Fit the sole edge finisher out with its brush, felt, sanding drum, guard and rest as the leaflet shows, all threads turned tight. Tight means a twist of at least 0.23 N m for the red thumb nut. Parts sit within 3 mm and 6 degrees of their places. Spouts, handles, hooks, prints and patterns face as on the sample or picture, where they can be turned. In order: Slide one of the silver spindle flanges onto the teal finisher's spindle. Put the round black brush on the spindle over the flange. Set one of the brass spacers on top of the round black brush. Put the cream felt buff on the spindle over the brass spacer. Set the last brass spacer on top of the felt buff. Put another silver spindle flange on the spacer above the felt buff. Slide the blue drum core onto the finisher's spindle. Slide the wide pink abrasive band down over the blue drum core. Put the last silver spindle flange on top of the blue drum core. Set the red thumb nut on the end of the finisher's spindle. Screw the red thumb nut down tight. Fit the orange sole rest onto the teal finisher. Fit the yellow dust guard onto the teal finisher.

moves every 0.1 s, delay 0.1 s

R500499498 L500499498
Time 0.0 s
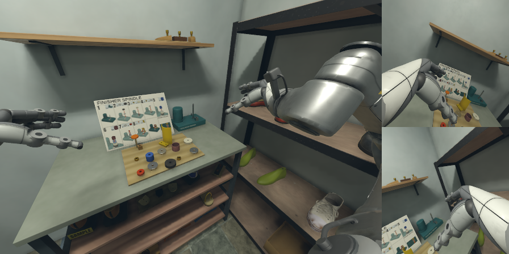C528 R538533359443545569560466572103t509490633i525612635m507613635r489613631e630554309 L428539320551543575574522437104t509510633i525388635m506387635r489387631e356578254 E475527

R500498498 L500498498
R500494499e500494500 L500494499e500497500
R500488499e500489500 L500489499e500491499
R500484498e500484500 L500484498e500486499
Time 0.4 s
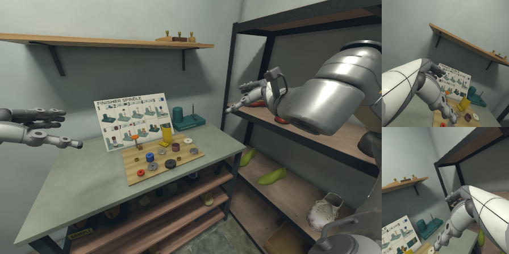C528 R538532359443545569560466572103t509490633i525612635m507613635r489613631e631553309 L428539320551543575574522437104t509510633i525388635m506387635r489387631e356578254 E475528

R500480498e500480500 L500480498e500482499
R500475498e500476500 L500475499e500478500
R500472498e500473500 L499472499e500475501
R500473499e500473500 L499473498e500476501
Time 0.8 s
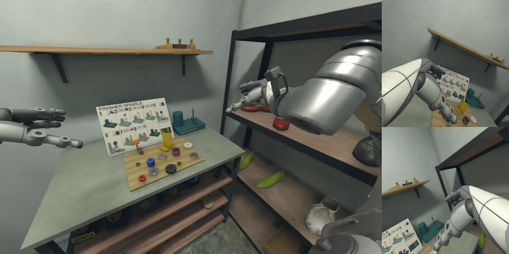C528 R538531359443545569560466572103t509490633i525612635m507613635r489613631e630553309 L428538320551543575574522437104t509510633i525388635m506387635r489387631e356577254 E475527

R500475499e500475500 L500475498e500477500
R500477498e500478500 L500477499e500479500
R500478498e500478500 L500478499e500480500
R500478499e500478500 L500478498e500480500
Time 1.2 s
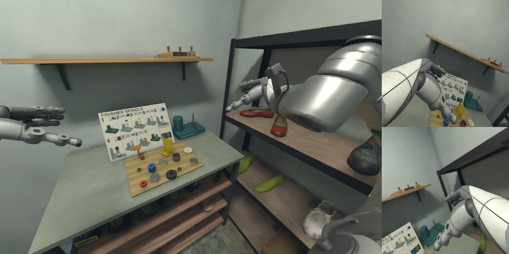C528 R538531359443545569560466572103t509490633i525612635m507613635r489613631e630552309 L428537320551543575574522437104t509510633i525388635m506387635r489387631e356577255 E475527

R500479499e500479500 L500479498e500482499
R500479498e500479500 L500479498e500482499
R500476498e500477500 L500477498e500479500
R500477498e500478500 L500478499e500480499
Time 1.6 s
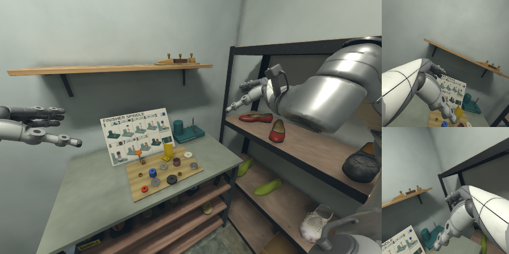C528 R538531359443545569560466572103t509490633i525612635m507613635r489613631e630552309 L428537320551543575574522437104t509510633i525388635m506387635r489387631e356577255 E475527

R500478498e500478500 L500478499e500480499
R500477499e500477500 L500477498e500479500
R500478499e500478500 L500478498e500480499
R500478498e500478500 L499478498e500480499
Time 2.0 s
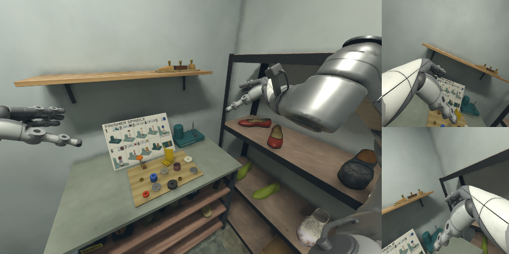C528 R538531359443545569560466572103t509490633i525612635m507613635r489613631e631552309 L428537320551543575574522437104t509510633i525388635m506387635r489387631e356577254 E475527

R500478498e500479501 L499479498e500481499
R500478498e500478501 L500478498e500481500
R500479498e500479500 L500479499e500482500
R500482498e500481501 L500482499e500484499
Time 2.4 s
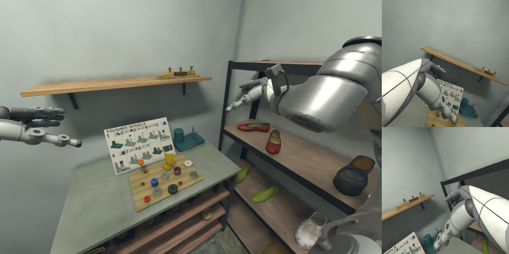C528 R538531359443545569560466572103t509490633i525612635m507613635r489613631e631552309 L428537320551543575574522437104t509510633i525388635m506387635r489387631e356577254 E475527

R500486498e500486501 L500487498e500489497
R500491499 L500491498e500493498
hold
hold
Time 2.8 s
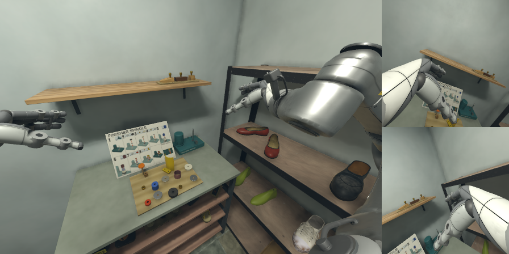C528 R538533359443545569560466572103t509490633i525612635m507613635r489613631e631554309 L428539320551543575574522437104t509510633i525388635m506387635r489387631e356579254 E475527

R499498498
hold
hold
B501500501
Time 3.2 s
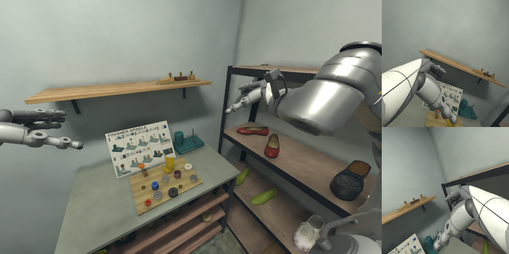C528 R538533359443545569560466572103t509490633i525612635m507613635r489613631e631553309 L428539320551543575574522437104t509510633i525388635m506387635r489387631e356578254 E475527

B507502508
R500499499 B517504519
B528506531
B537509541
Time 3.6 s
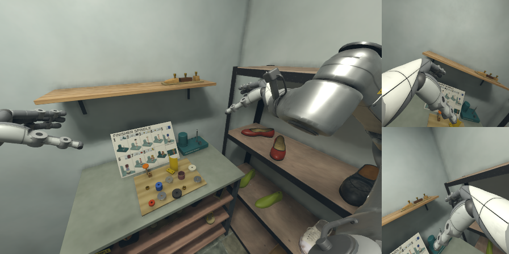C527 R538532360442544569560466572103t509490633i525612635m507613635r489613631e629553311 L427538321551543575574523437104t509510633i525388635m506387635r489387631e354579255 E475527

B543512549
B548513554
B551514558
B552514558
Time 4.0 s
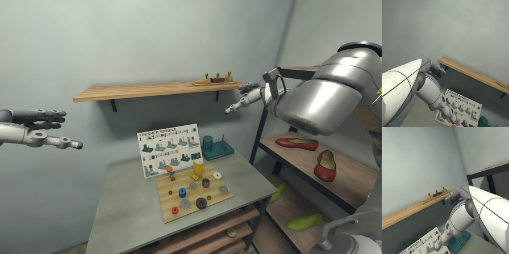C528 R538533359443545568560466573103t509490633i525612635m507613635r489613631e630553309 L427539320551543575574522437104t509510633i525388635m506387635r489387631e356579253 E475527

B550514556
B545512551
B539510545
B531508536
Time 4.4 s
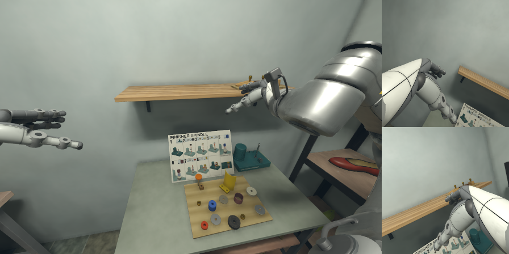C528 R538533358443545568560466573103t509490633i525612635m507613635r489613631e631554308 L428539320551543575574522437104t509510633i525388635m506387635r489387631e357578253 E475527

B521505525
B511502512
hold
hold
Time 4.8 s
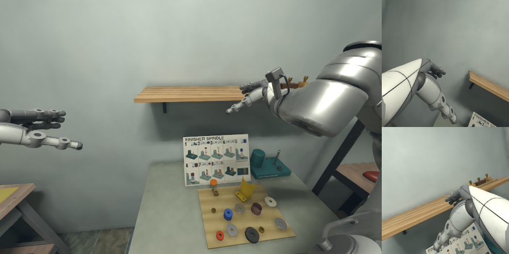C528 R539532358443545569560466572103t509490633i525612635m507613635r489613631e632554308 L428539319551543575574522437104t509510633i525388635m506387635r489387631e357578253 E475527

hold
hold
hold
hold
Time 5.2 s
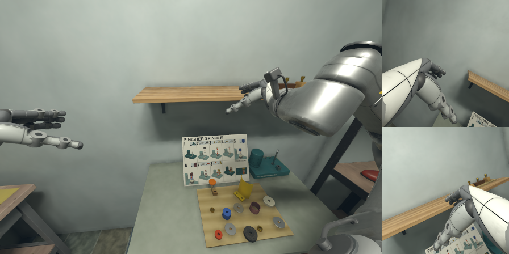C528 R538533359443545569560466572103t509490633i525612635m507613635r489613631e630553309 L428539320551543575574522437104t509510633i525388635m506387635r489387631e356578254 E475527

hold
hold
hold
hold
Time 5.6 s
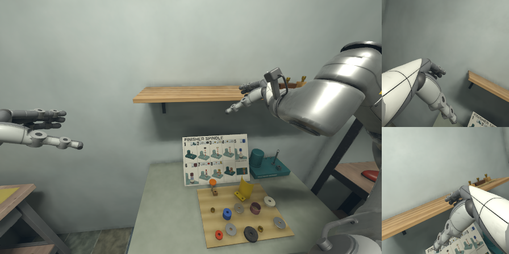C528 R538532359443545569560466572103t509490633i525612635m507613635r489613631e630554309 L428539320551543575574522437104t509510633i525388635m506387635r489387631e356578254 E475527

E489509
E464529
E433555
E411574
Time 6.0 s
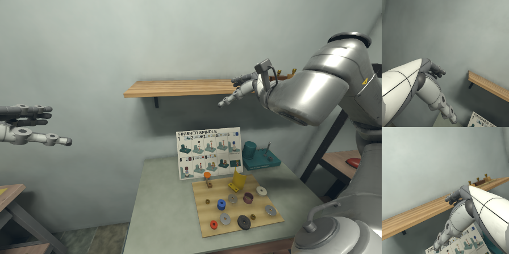C533 R521530363434545561550466579103t509490633i525612635m507613635r489613631e619551326 L417537311541543581582522447104t509510633i525388635m506387635r489387631e354576236 E468533

E408577
E426561
hold
hold
